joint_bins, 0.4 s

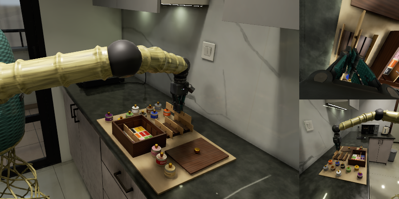R joints 103 12 63 67 111 73 -58, 915 24 130, 2 1 -100, -96 -28 -2, 3. Torso joints 716. Base. Camera 458 -1013 656, 26 88 -39, 96 -27 3

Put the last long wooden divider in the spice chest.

145 156 126 191 123 118 158 0 128 128 128 128
